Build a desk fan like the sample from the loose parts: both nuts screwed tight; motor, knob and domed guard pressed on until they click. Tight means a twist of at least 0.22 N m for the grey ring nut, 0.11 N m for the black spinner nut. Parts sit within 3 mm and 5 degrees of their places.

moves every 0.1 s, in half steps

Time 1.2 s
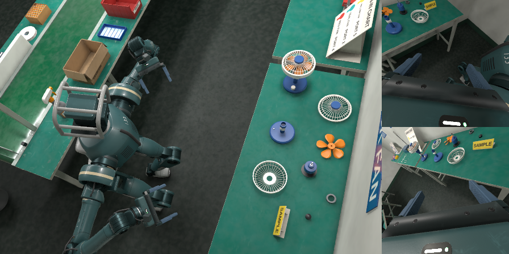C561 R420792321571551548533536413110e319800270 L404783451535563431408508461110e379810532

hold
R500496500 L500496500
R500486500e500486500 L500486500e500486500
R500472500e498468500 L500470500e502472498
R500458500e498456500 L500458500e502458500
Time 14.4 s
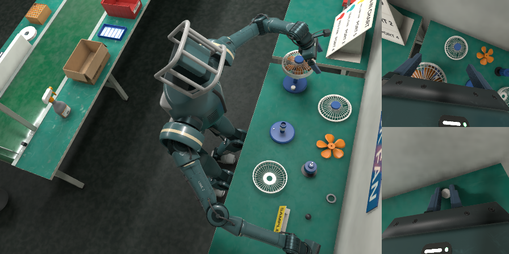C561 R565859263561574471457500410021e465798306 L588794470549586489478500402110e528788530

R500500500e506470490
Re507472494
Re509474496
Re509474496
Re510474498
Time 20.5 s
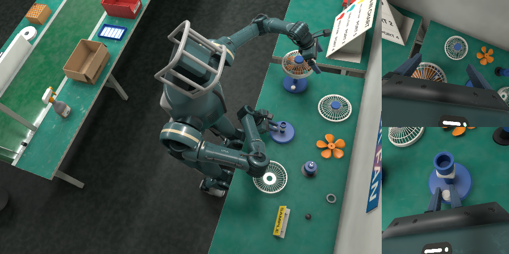C561 R536852418568573496493500400020e506786350 L588794470549586489478500402110e529788529

hold
R500504500500500502500
hold
R500506500
R500510500
R500516500e501502504
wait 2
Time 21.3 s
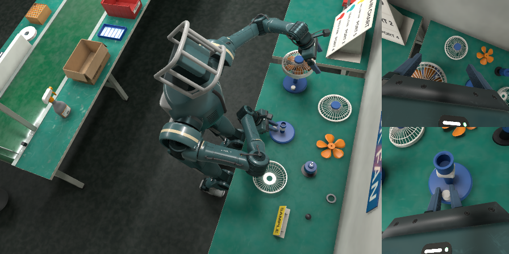C561 R536852418569573496493500400020e506786351 L588794470549586489478500402110e529788529

hold
R500520500
R500522500
hold
hold
R499494504501500504500
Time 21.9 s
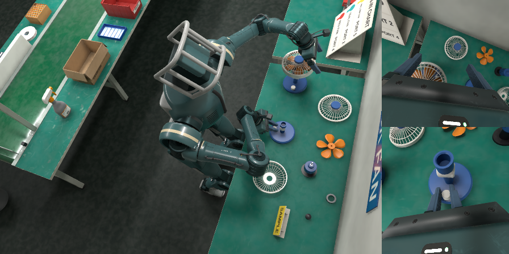C561 R536852418569572495493500400020e506786351 L588794470549586489478500402110e529788529

R499468511500498502500
R497456528500490500500
R491468544500480500500
R489486561500472500500e509484527
R487498571500466500500e508490533
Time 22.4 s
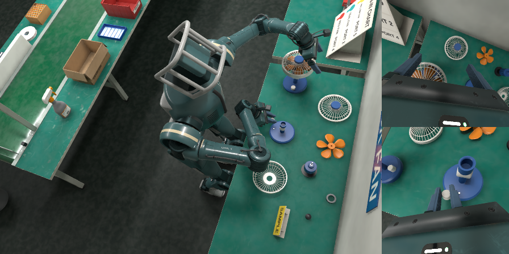C561 R534846429568573506509500400020e508782354 L588794470549586489478500402110e529788529

R486506574500462500500e507492529
R486510574502462501500
R486514568502466501500
R488518557500470502500
R491522537500480502500
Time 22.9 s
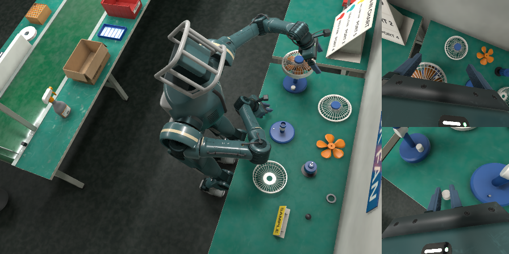C561 R530849446562574527539501408020e509782362 L588794470549586489478500402110e529788530

R495524520
R498518507500498500500
hold
hold
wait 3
R500504500
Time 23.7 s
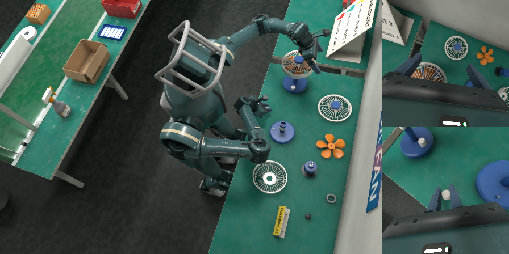C561 R530852448561574528541501409020e509784363 L588794470549586489478500402110e529788530

R500510500
R498512500
R500512500
R500512500
R500512500
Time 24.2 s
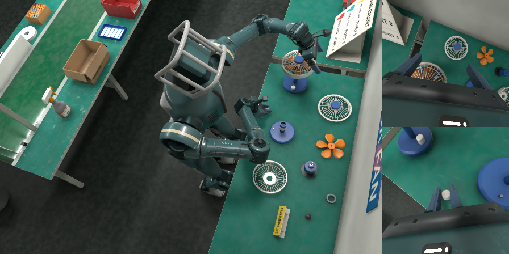C561 R530855448561574528541501409020e509786364 L588794470549586489478500402110e528788530

R500512500e500502502
R500512500e501500504
R500510500
R500510500
R500512500
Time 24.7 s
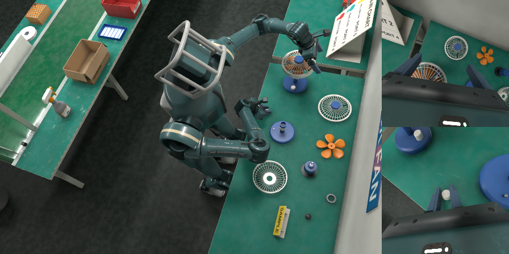C561 R530858448561574528541501409020e509787364 L588794470549586489478500402110e529788529

R500500500
hold
hold
hold
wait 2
R500500500500500500526
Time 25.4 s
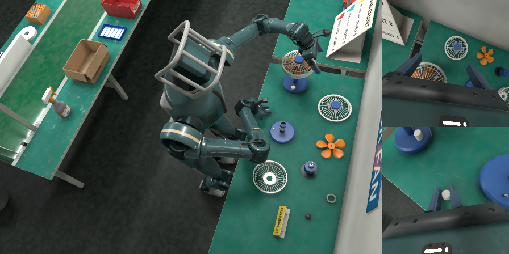C561 R530858448561574528541501409020e509788364 L588794470549586489478500402110e529788529

hold
R498500500
hold
hold
R500500500
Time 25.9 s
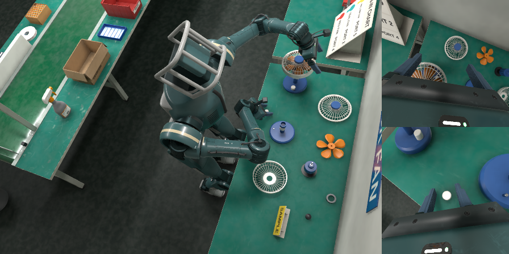C561 R530858448561574528541501409046e509788364 L588794470549586489478500402110e529788529

hold
hold
R500502498498500507500
R497504497493500514500
R495504497491500521500
R493504498490500525500
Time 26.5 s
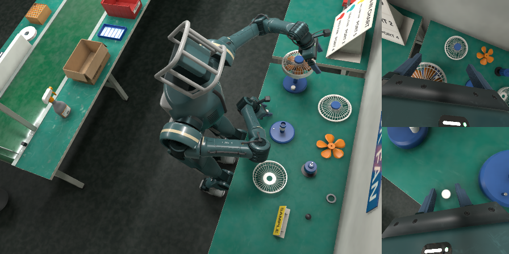C561 R529859447552582524541501409046e509786365 L588794470549586489478500402110e529788529

R493504498491500523500
R495502497494500516500
hold
R500500500499500502500
hold
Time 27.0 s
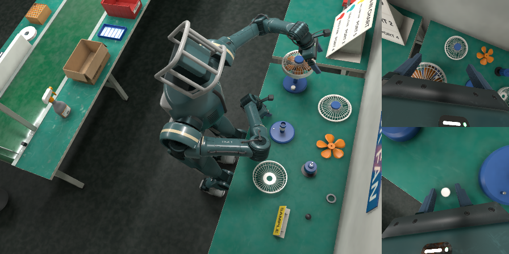C561 R528859447544588520541501409046e510784366 L588794470549586489478500402110e529788529

R500500500500500500463
hold
hold
hold
hold
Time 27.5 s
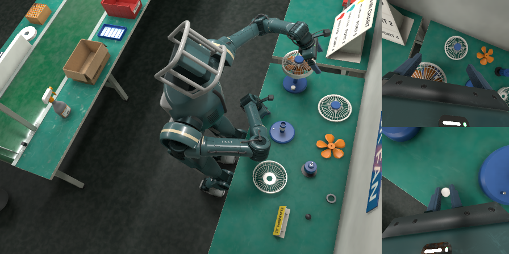C561 R528859447544587520541501409021e510784366 L588794470549586489478500402110e529788529

hold
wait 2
R501478496
R499458488500502500500e503470487
R499452471500512500500e502462477
R499458455500526500500
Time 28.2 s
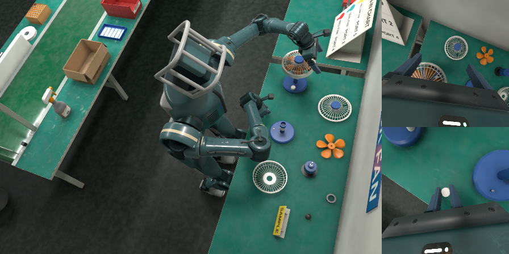C561 R528852444545587519537501407021e510779363 L588794470549586489478500402110e529788529

R499464438498534500500
R499470430498538500500
R500476428500538500500
R499482430500538500500
R498494436498532500500
